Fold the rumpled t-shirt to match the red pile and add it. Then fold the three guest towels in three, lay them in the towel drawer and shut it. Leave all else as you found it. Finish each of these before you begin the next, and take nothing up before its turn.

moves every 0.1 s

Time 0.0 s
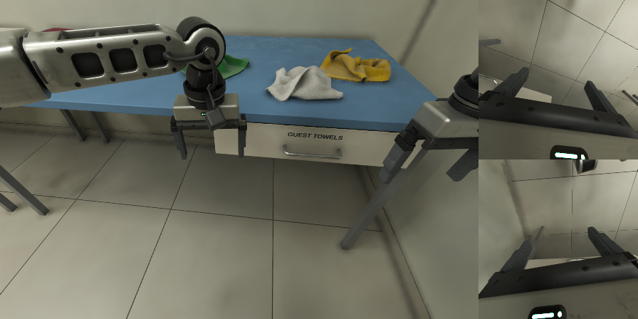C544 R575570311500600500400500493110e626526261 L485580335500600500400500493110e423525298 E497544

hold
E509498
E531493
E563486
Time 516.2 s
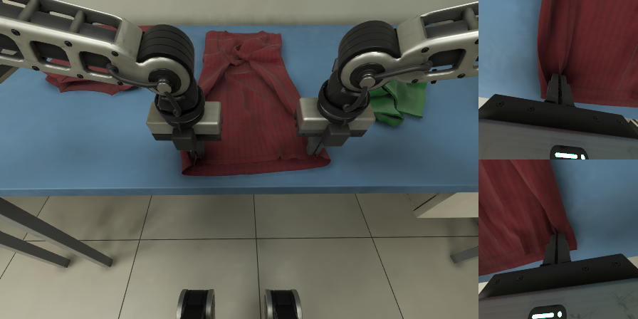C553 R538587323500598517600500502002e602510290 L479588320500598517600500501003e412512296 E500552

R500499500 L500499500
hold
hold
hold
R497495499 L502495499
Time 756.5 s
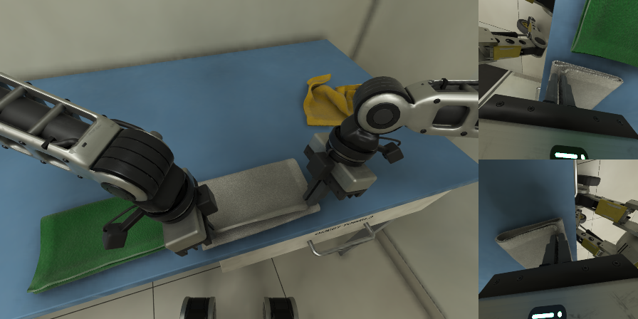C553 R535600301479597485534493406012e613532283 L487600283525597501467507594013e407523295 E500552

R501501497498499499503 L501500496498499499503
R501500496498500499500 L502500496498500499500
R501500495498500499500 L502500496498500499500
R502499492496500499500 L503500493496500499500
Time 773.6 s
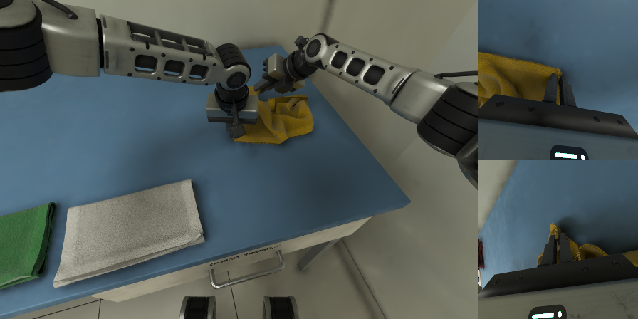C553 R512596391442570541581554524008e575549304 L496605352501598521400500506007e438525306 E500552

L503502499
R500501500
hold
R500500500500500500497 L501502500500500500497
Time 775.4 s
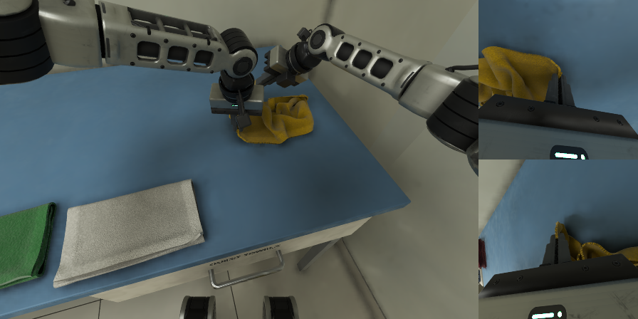C553 R513590390442570541581554524003e577546304 L499599352501598520400500505004e440522306 E500552

R500497500 L501497500
hold
hold
hold
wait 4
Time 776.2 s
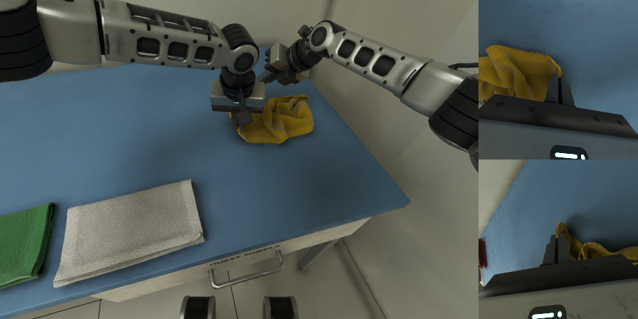C553 R513590390442570541581554524003e577546304 L499598352501598520400500505004e440522306 E500552

R502494498495505500500e503489501 L499491498501505502500
R503487496490510500500 L497482497501510503500
R504483495489512500500 L496478496500511503500
R503484495489512500500 L496478497500511504500e497484497
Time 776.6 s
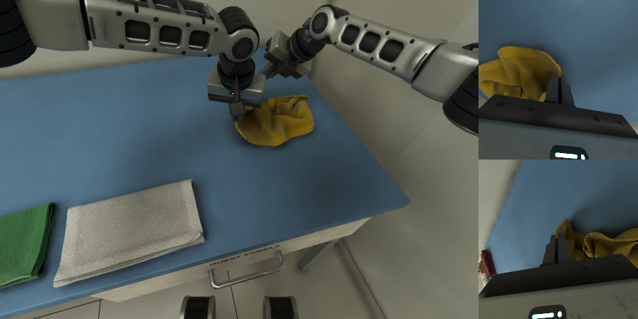C553 R514584389448576539583555504003e579540304 L498590351500598521402496519004e438518305 E500552

R504485496489511500500 L496478497501511504500
R504484496488511500500 L497478497500511504500
R503484495488511500500 L496479497500511504500
R503484495489511500500 L496479497501510504500
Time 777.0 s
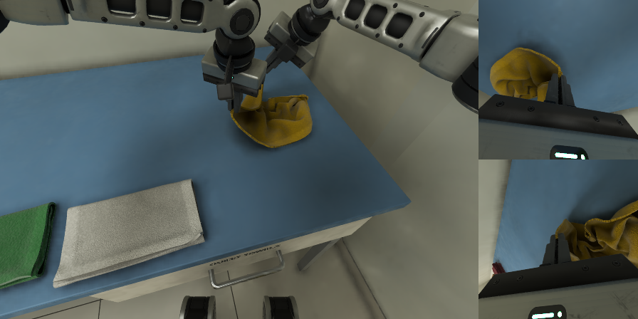C553 R516577387454582534582554480003e577533305 L496580350497597522407489535003e436511303 E500552

R504485495489512500500 L497479497501510504500
R503485495489512500500 L497478497500511504500
R502484495489511500500 L496479497500511504500
R503483495489511501500 L496478497501511505500e498485495
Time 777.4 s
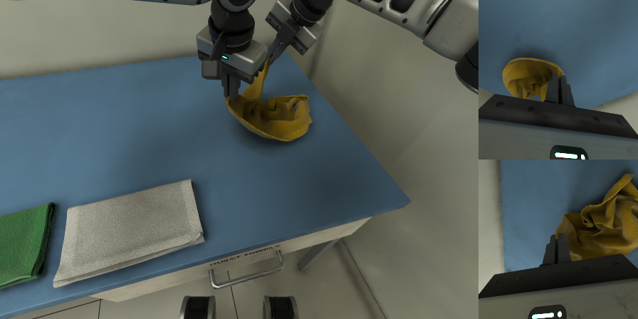C553 R517570384459587527576549457003e574528306 L495571348495597524415484550003e435507302 E500552

R504479492494510503500 L495476497504510507500e500482494
R505474490500509504500 L493474497507509510500e501480492
R507472489502508505500 L492473497508509511500e502479491
R506472489502508506500 L492473497508509511500
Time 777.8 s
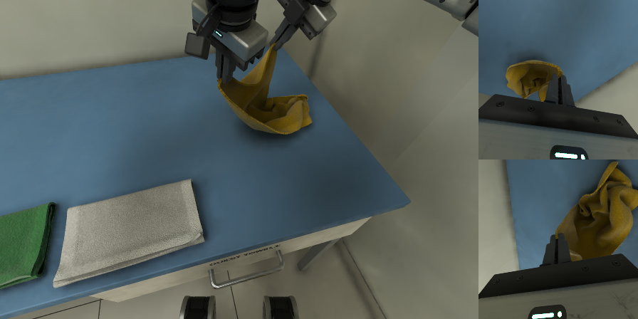C553 R520559380458585532566553447003e581523304 L492559347485593535427466559003e435498299 E500552

R505472488502508506500e523486489 L492473497508509511500
R505472488502508506500 L493472497508509511500
R506472489502508505500 L493472497508508511500
R506473489502508505500 L493472497508508511500
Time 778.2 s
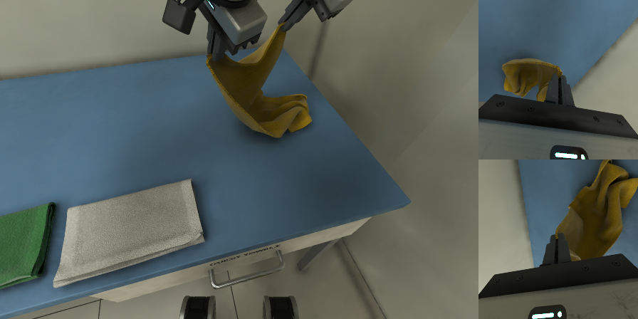C553 R522546375455580540554560441003e591518299 L488547345476584548442448562003e435490294 E500552

R506473489502509506500 L493472497508509511500
R506471489502509506500 L492471497509509511500e498481486
R505471489505508505500 L492470499509509508500e494482485
R503470490508508505500 L493470501509509506500e489486486
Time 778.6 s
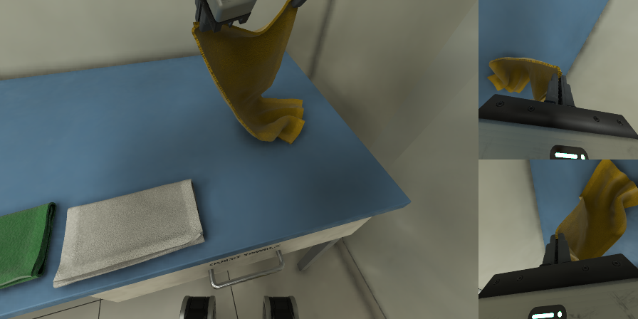C553 R525533370455573551541568439003e598514294 L485533345472573562459432561003e433482288 E500552

R502470491509509505500 L493470502509509505500e488488487
R503470490509509504500 L493470502509508505500
R503469490509509504500 L493469502509508504500
R503469490509509505500 L493469502509509504500
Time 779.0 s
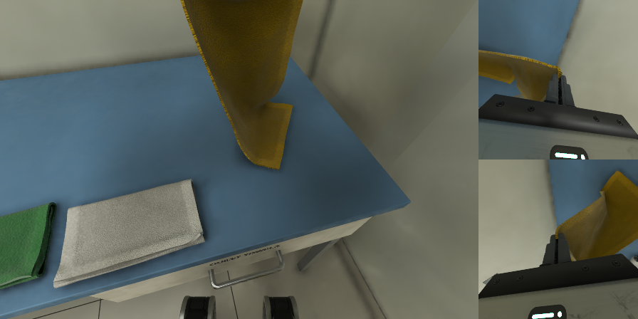C553 R526520366458562566527578444003e603509289 L482520345477562575472422556003e428478282 E500552

R503469490509509505500 L493469502509509505500
R504470491509508504500 L494470502509509505500
R503472494508506503500e503489492 L496472502508507503500e489493487
R501474497506504502500 L496474503507504502500
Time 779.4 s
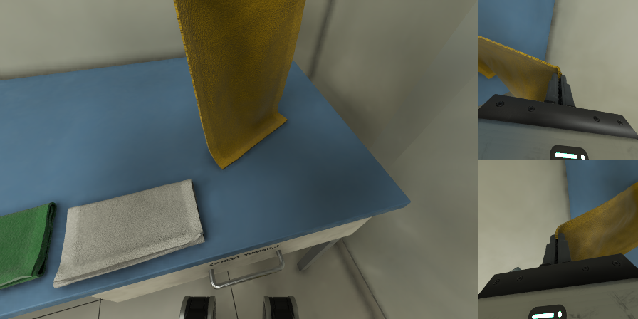C553 R528507362463550578517586452003e606505285 L479507346482550585484414548003e421475277 E500552

R501475499506503502500 L496475503506503502500
R500475499506503502500 L497475503506503502500
R500475499506503502500 L497475503506503502500
R500477499506503502500 L497477503506502502500
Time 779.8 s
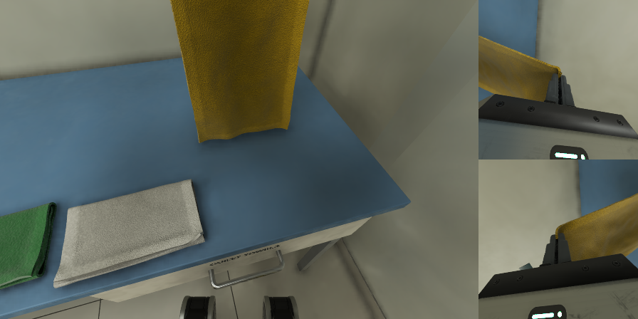C553 R528497362465543583512590458003e605502284 L478497347485543589488410542003e419473273 E500552

R500486499 L498486502
hold
hold
L500500500
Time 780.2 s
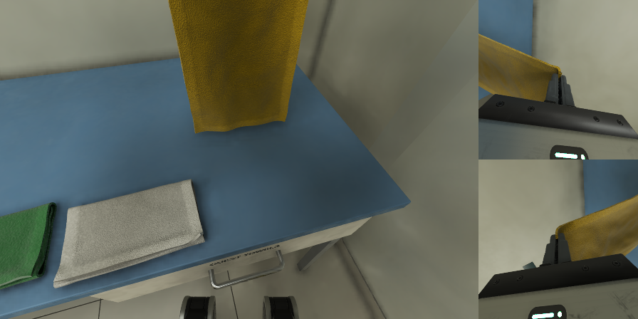C553 R528493362465541585511591461003e605501284 L478494348485540590489409539003e418473272 E500552

R501500500
hold
hold
hold
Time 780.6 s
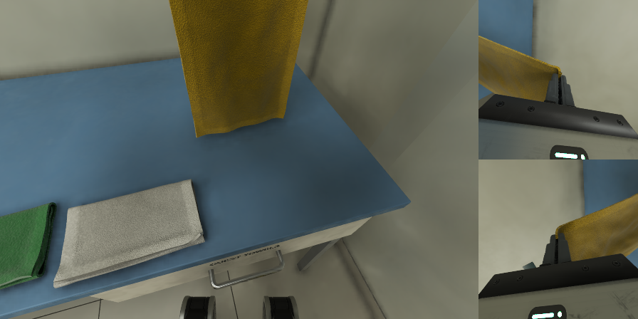C553 R528493362465541585511591461003e605501284 L478493348485540590489409539003e418473272 E500552

hold
hold
hold
hold
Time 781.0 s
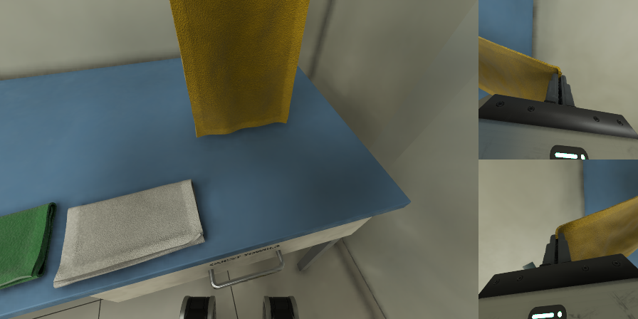C553 R528493362465541585511591461003e605501284 L478494348485540590489409539003e418473272 E500552

hold
hold
hold
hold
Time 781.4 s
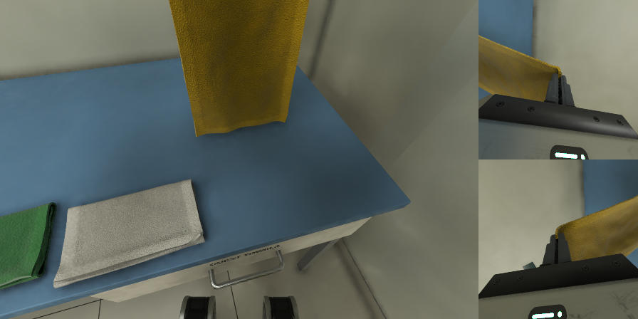C553 R528493362465541585511591461003e605501284 L478494348485540590489409539003e418473272 E500552

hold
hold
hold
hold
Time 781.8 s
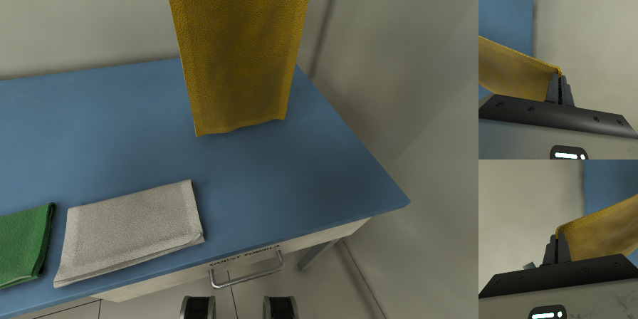C553 R528493362465541585511591461003e605501284 L478494348485540590489409539003e418473272 E500552

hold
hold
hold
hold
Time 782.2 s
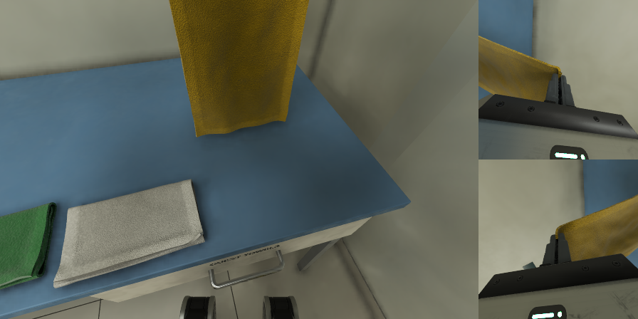C553 R528493362465541585511591461003e605501284 L478494348485540590489409539003e418473272 E500552

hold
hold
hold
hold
R497501508498500500500 L498501508498501499500
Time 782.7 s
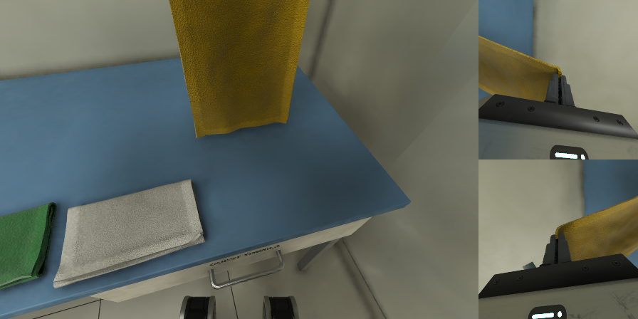C553 R528493362465541585511591461003e605501284 L478494348485540590489409539003e418473272 E500552

R495502516495499499500 L496503516496502498500
R494504519494499499500 L495504519494502498500e499505505
R495503518495499499500 L496503518494501498500
R496502517495499499500 L497502517495501498500
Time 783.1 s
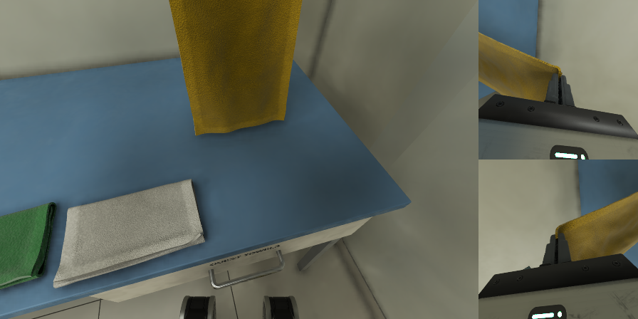C553 R526494368465547581513588454003e599500288 L476494354488547587487412546003e418475275 E500552

R496505515493498500500 L497505515494502498500
R500516500490498500500e497499502 L500516500492503496500
R505525482489497499500 L504525483490503495500
R507524474490497500500 L507524474490504495500
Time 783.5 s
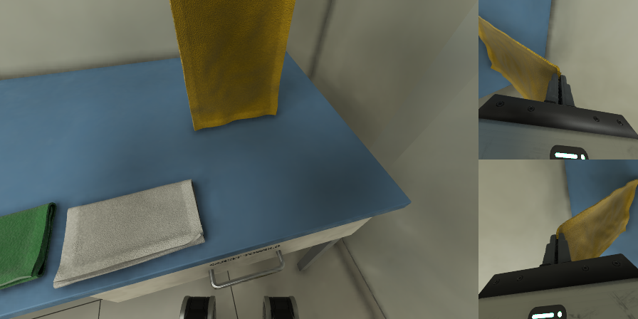C553 R525501369463559572516580443003e597500290 L476501355495559581484420557003e416479277 E500552

R507521474490496501500 L507521474491504495500
R506519475490496501500 L506520475492503495500
R506519474491497500500 L506519474492503495500e490502495
R507520473490498499500 L507519473491502495500
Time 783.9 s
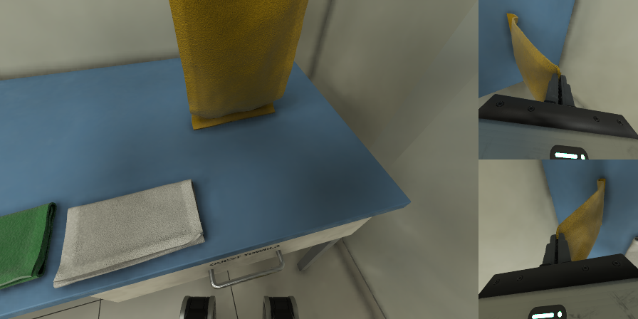C553 R529510358459568561518572433003e604504286 L479510344504568573481429567003e411481276 E500552

R507520473488498499500 L507520472489501496500
R507520473487499498500 L507521473488501496500
R507520472488499498500e508501492 L507520473488501496500
R507520472488499498500 L507520472489501496500
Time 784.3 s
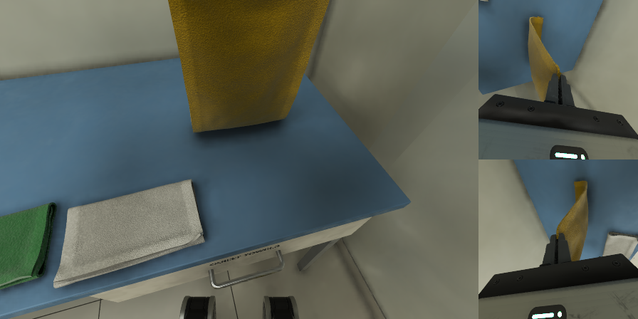C553 R532519345460578547522558422003e609506283 L482519332510579561478442578003e409482276 E500552

R508520472487499498500 L507520472489501496500
R507520474487499498500 L507520474488501496500e497504501
R506519475487499498500 L507519475487501495500e497504501
R506519475487500498500 L507519475487500495500
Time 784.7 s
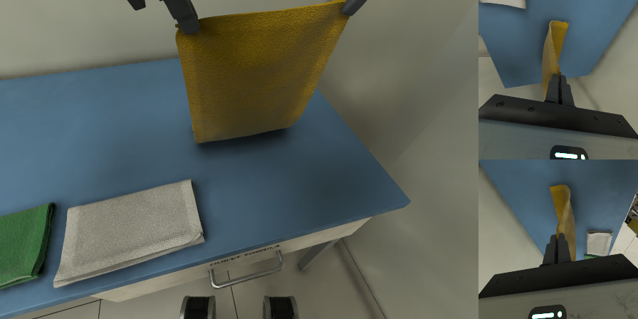C553 R535528334462587531524542412003e612508280 L486528320517587546475458588003e407484276 E500552

R507519475487500497500 L507519475487500496500
R507520475486499497500 L506519475487501496500
R507519475486499498500 L506519475488501496500
R506519475487500498500 L506518475488500496500
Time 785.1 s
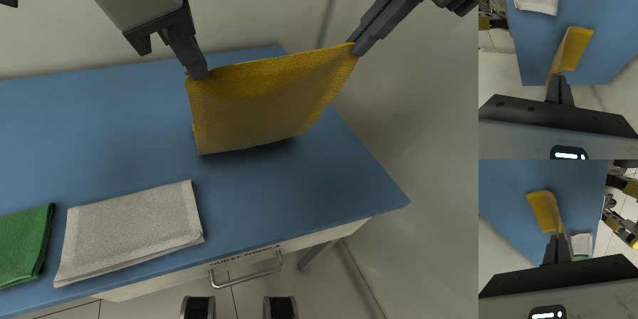C553 R539537322465593512526522406003e614511279 L489537309523593529474477594003e406488279 E500552

R506519475487500498500e504502495 L507518474487500496500
R507519474487500497500e505502494 L507520474487500496500
R507519474488500497500 L506521475488500496500
R507521475488500497500 L506521475488500497500e499509506
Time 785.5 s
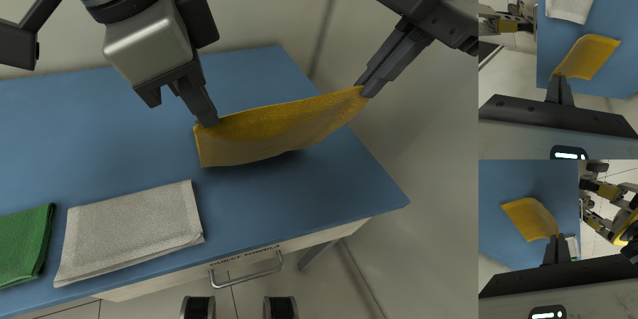C553 R542545311469595495526503404003e617513276 L492546297529595511473497596003e405492282 E500552

R506521474488499497500 L507520474488500497500e500508506
R507520474488499497500 L507520474488501497500e500510507
R507520475487500497500 L507521474488501497500e500512509
R506521475487500497500 L507521475487500496500e501514509
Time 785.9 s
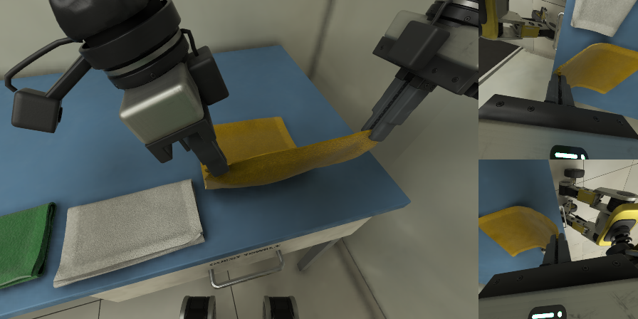C553 R545555300474594477527484405003e619517274 L495555286534594494473516595003e405496285 E500552

R506519476489500497500 L506519477488500497500
R504511485493500498500 L503510485493500498500
L501503495
L500500500
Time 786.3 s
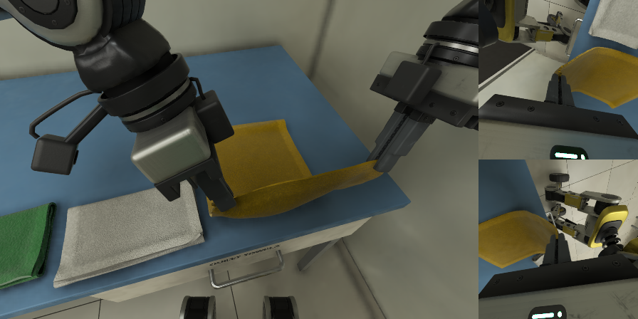C553 R547560293477591467526473407003e620519273 L497560279537591483474527593003e405500287 E500552

hold
hold
hold
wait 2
R500511500497499497500 L499511500496500501500
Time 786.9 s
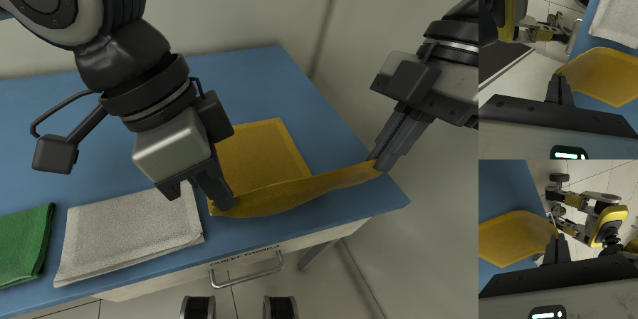C553 R547560293477591466526472407003e620519273 L497560279537591483474528592003e405500287 E500552

R500523501495498494500 L499523500493501502500
R499527502494498494500 L499527500492501502500
R499524502495498494500 L498524501493501503500
R498517510498498495500 L496517508496501503500
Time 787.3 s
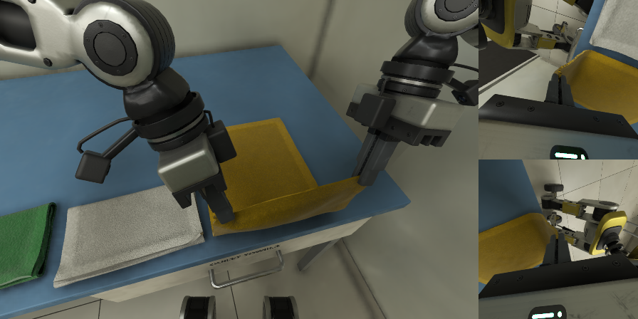C553 R546571294487590458526463411003e616522279 L496571280533590472474537589003e407507292 E500552

R496511518500498496500 L494511517498501504500e503505504
R494509522501498496500 L494509521499501504500e504502503
R494510523501498496500 L494509521498501504500
R494514523500498496500e482500518 L493513523497501504500
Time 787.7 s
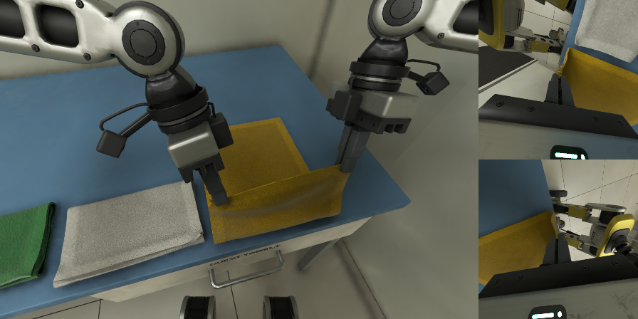C553 R544576304494591459526462412003e609523287 L493576289527591469474538589003e409510293 E500552

R494518524499498495500 L493518524497502503500
R494520525498498495500 L493521525496502503500
R494521524498498495500 L493521524496501503500
R495521521497499496500 L494521521496501501500
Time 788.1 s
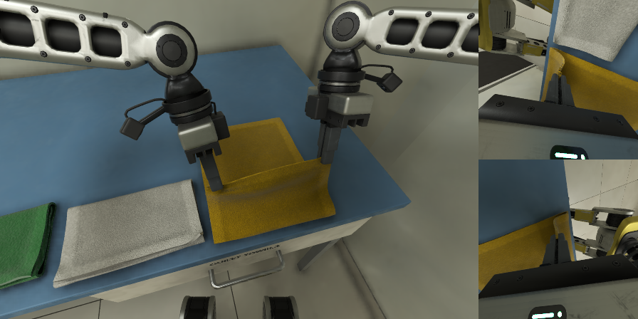C553 R541585314502590456526457414003e598525296 L490585300523590462474543587003e411517297 E500552

R495521518496500498500 L495521517495500499500
R495521516495500499500 L495521516495500499500e504516504
R496521515495500499500 L495521516495500499500e506513504
R497519513495500498500 L497519513495500499500
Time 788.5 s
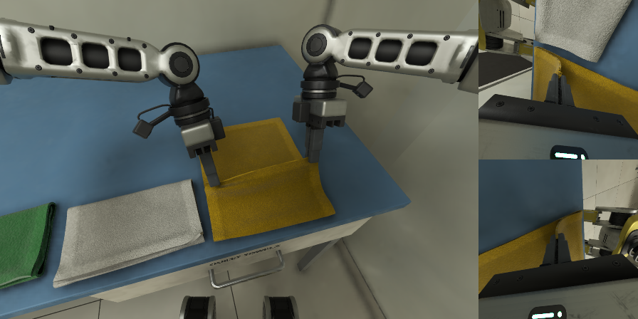C553 R539593321504586449525450417003e589531301 L488593306524587456475549583003e414524299 E500552

R497518511495500498500 L498518510495500499500
R497517509495500498500 L497517510495500498500
R498516508495500499500 L497516509495500498500
R499510505 L499510505497500499500
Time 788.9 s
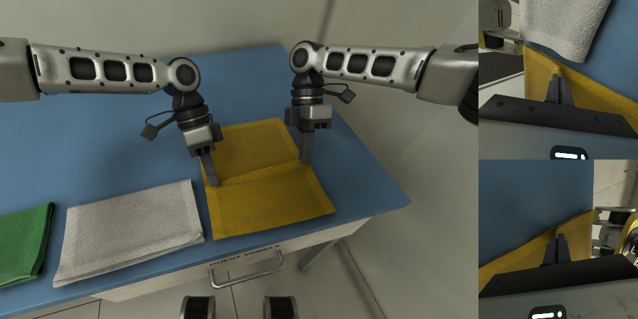C553 R537601325506581442524442422003e580537304 L487601311526582449477557579003e416531300 E500552

R500503502e494498503
Re499497501
hold
hold
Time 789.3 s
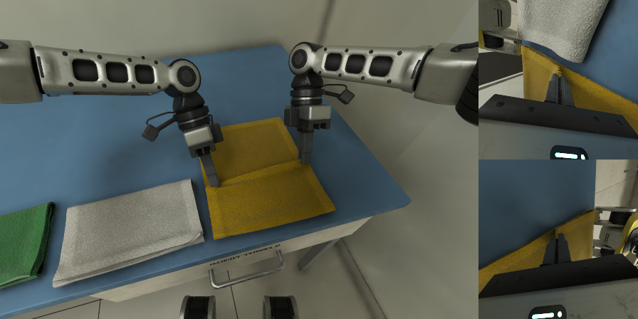C553 R537601326506582442524443421003e579536305 L487601311526582449477557579003e417532300 E500552

hold
hold
R500501501 L499500502
R499501503500500500510 L499501503500500500510
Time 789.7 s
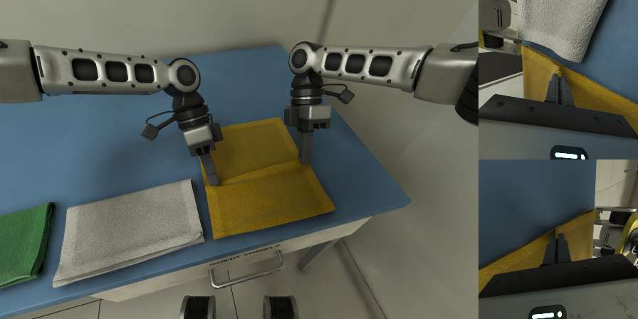C553 R537601326506582442524443421004e579536305 L487601311527582449477557579003e417532300 E500552

R499500504501500500506 L499500504501500501506
R499499504503500500503 L499499504502500501503
R499499504503500501500 L499499504503500501500
R499499504504500501500 L499499504504500501500
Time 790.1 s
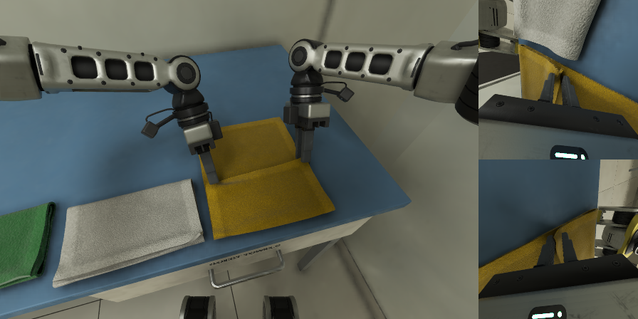C553 R537601328505584445524446419016e579536305 L486601313525584452476554581016e417531300 E500552

R497498509507500503500 L498498509508499501500
R495496513511501505500 L496497513512499501500
R495496515513501505500 L496496515513499502500e494485497
R494496517513501505505 L496495518514499502505e497483498
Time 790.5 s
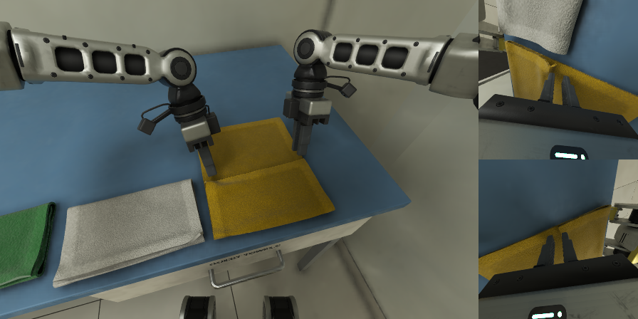C553 R535600334499592460527462411016e583534304 L485600319523592468473538589016e415527299 E500552

R492496526513501505500 L493495527514500503500
R489495535514500505505e493494503 L490496535514500504508
R486495539514500504500e486494505 L490496540514500504500
R487496539515500504504e486496506 L490495540515500504505
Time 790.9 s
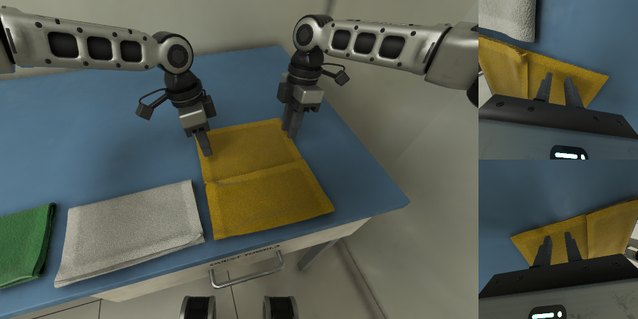C553 R530598347492597477528480406026e580532305 L481599332519597486472519594025e416522299 E500552

R487496539515500504500 L490495540515500504500
R488496537514500504500 L490496537513500504500
R492497523509500502500 L494496524508500502500
hold
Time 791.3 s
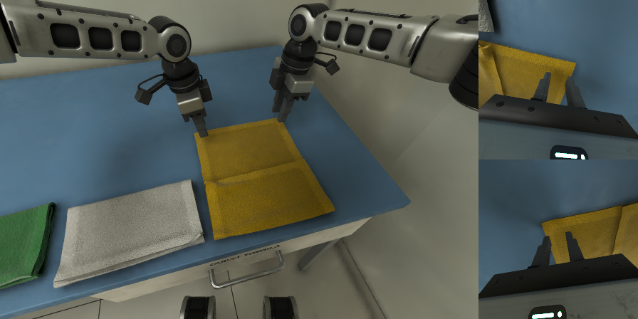C553 R525596361487599496529500404030e575532306 L476596347513599503471500596030e417520300 E500552

L500500500501500500500
hold
R500500500
R500501501 L500501501
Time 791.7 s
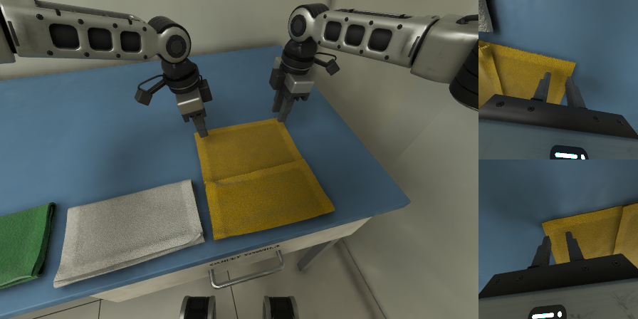C553 R525596361487599496529500404030e575532306 L476596347513599504471500596030e417520300 E500552

R498506505 L498506506
R497511510500501500500 L496512510500501500500
R496513513 L495514513
R496513512 L495513512
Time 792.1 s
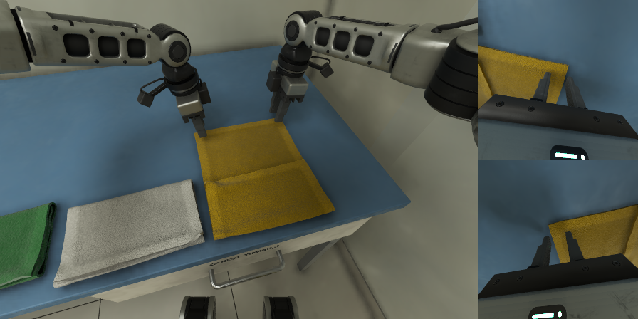C553 R524601366487599496528500404030e569534307 L475601352513599504472500596030e419523301 E500552

R497511507 L497510508
R499508502 L499508503
R500507500 L500507500
R501507500 L500507499
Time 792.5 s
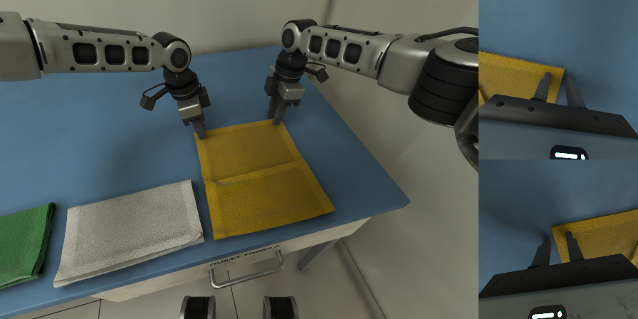C553 R523605367487599496528500404030e566537307 L474605353513599504472500596030e420526301 E500552

L500505500
R500502500 L500502500
hold
hold
R501501499500500500495 L500502499500500500495
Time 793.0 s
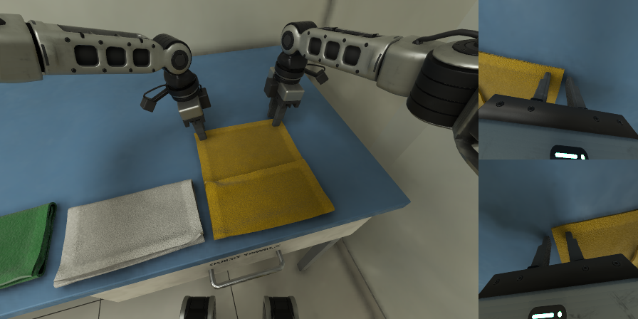C552 R523605367487599496528500404030e566538308 L474605353513599504472500596030e420527302 E500552

R501501498500500500489 L501502497500500500489
R501501497 L501502496
R501501497500500500494 L500502497500500500484e500497500
R501501497 L500502497
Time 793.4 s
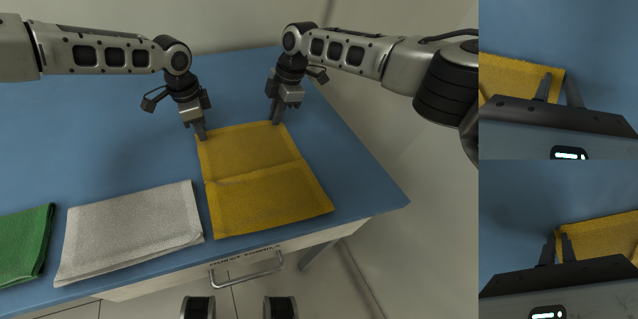C553 R523605366487599496528500404013e568538307 L475605352514599504472500596028e420526301 E500552

R501502497500500500496 L501502497500500500494
R501501497 L501502496
R501501497499500500497 L500502496
R501502498
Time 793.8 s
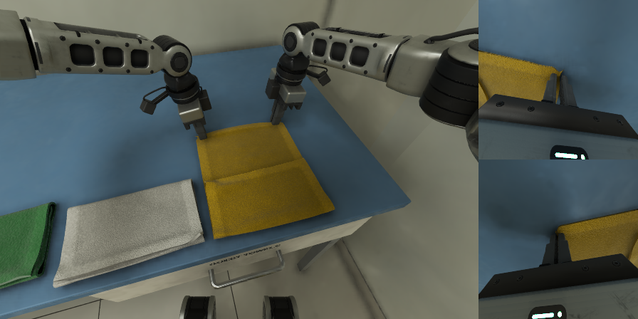C553 R524605364487599496528500404004e569537307 L475605351514599504472500596009e419525301 E500552

R501502499500500500506 L500502499
R501501499500500500503 L500502499499500500497
hold
L500501499
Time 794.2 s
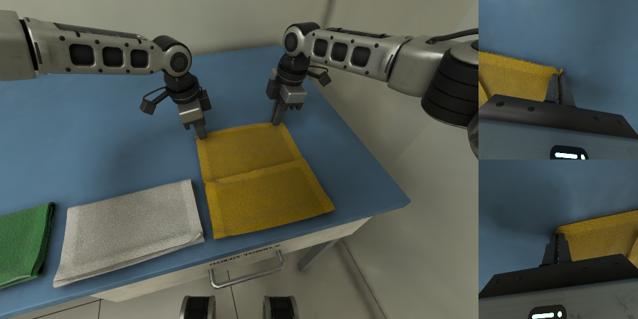C553 R524605364487599496528500404004e570537307 L475605351514599504472500596004e419525301 E500552

L500501499500500501500
hold
hold
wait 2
R500500499
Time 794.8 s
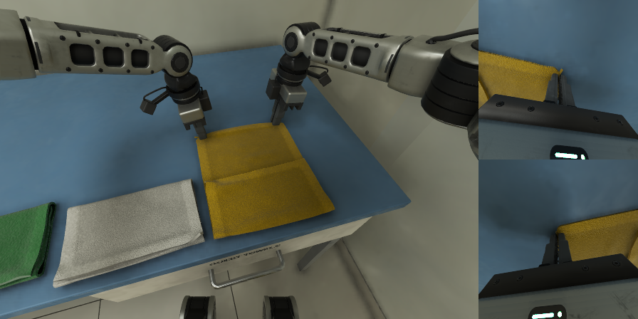C553 R524605364487599496528500404004e570537307 L475605350513599504472500596004e419525301 E500552

hold
R500501500500500500495
hold
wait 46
R500499500 L500500499
